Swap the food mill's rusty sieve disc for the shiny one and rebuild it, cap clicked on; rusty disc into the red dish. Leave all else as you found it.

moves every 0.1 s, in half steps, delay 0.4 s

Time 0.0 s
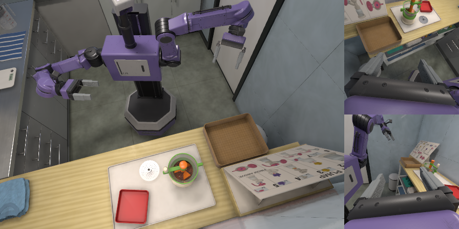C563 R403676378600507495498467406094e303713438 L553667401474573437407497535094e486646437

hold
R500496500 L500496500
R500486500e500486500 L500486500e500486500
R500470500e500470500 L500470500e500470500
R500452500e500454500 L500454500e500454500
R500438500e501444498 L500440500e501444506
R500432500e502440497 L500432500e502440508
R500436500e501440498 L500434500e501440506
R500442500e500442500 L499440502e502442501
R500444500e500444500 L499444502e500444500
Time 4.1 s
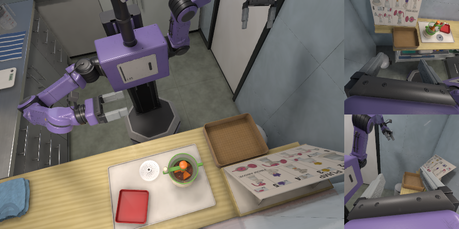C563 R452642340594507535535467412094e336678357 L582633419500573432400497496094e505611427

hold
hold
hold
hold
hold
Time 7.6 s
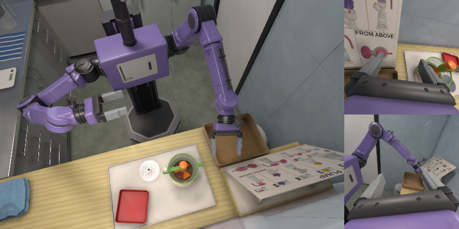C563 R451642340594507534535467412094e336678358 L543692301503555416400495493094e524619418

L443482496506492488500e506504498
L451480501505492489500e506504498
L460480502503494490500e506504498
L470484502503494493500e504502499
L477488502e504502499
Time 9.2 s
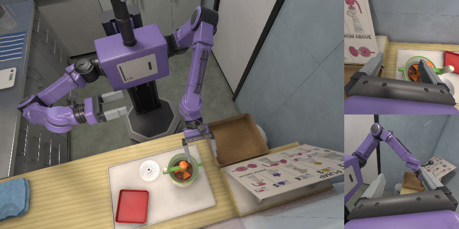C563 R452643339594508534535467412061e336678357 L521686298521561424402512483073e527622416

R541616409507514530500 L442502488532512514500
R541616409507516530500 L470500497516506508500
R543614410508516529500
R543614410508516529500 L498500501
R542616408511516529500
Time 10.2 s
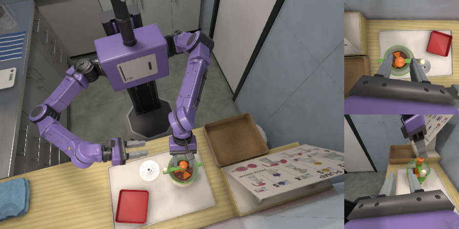C563 R468686305589540520527488405034e355681344 L503685293502589455400500496047e522635399

R516546464505508511500
hold
R503506493
hold
hold
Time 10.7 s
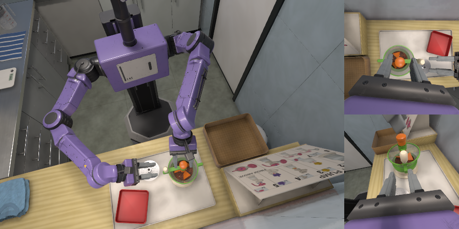C563 R474705290584552517520499402034e370683339 L503685292502589455400500496047e522635399

hold
R512506503 L502514503
R526514509500498500500 L502528506
R538522512 L503544508
R543526511 L502550506
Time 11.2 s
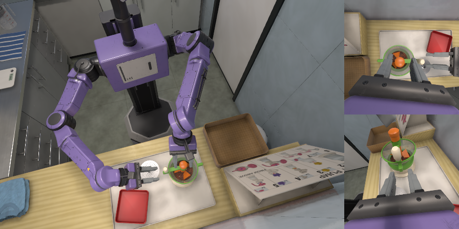C563 R475707288583553516519500402034e371682339 L503685293502589455400500496047e522635399

R541526510 L502548503502500499500
R536522509 L500540503
R523514505 L500528503
hold
hold
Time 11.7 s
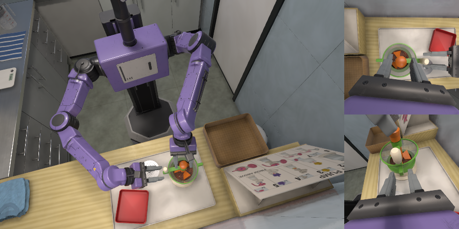C563 R481710290583553517520500402034e375684339 L503693293502589455400500496047e524636399

L500500500
hold
hold
R500500500500500500466 L500500500500500500460
L500500500500500500460
L500500500500500500460
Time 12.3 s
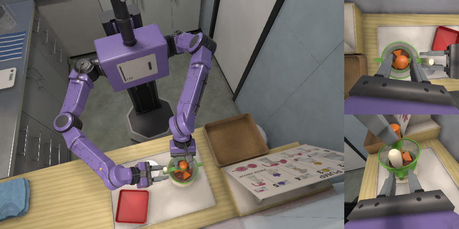C563 R484712291583553517520500402034e377685338 L503696294502590456400501496047e524637398

L500500500500500500490
L500496500500500500490
R500502500 L500488500500500500490
L500480500
L500472500
L500462500
R498500501 L500448503
L500468503
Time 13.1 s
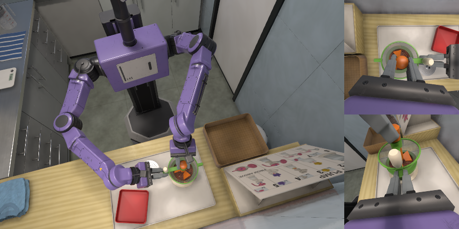C563 R484712290583553517520500402011e377685338 L503696294502590456400500496030e524637398

L500480500
hold
hold
R500500500500500500500
L500500500
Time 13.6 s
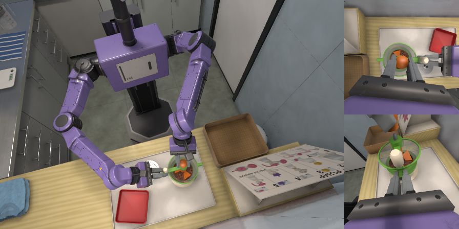C563 R484712291583553517520500402011e377685338 L503689294502589455400500496030e523635399

hold
L501502504
L506508525
L514514554
L521522588e551454571
L527530613
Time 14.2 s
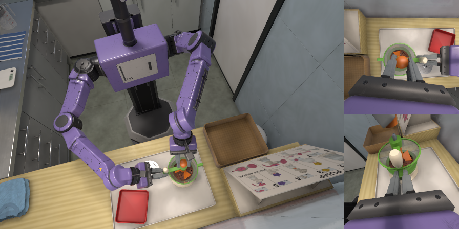C563 R484712290583553517520500402011e377685338 L503689294502590456400500496030e523635399

L526552615
L524576601
L517604572
R500500500 L510626545
L504638522e503524473
